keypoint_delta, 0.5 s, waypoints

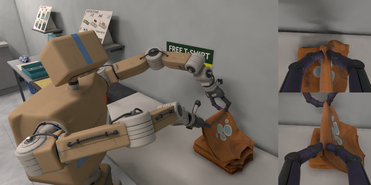R 277 580 832, 64 54 54, 65 -1 -76, 2, tips 0 -10 144, 0 9 144. L 403 578 943, 53 85 1, 60 -36 -71, 1, tips 0 10 145, 0 -7 144. Base. Camera 1579, -2 44 90, 100 5 0

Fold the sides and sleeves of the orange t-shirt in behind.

R508440472514501484508497491t500524486i500467479 L502448479518483479525484471t500476487i500533478
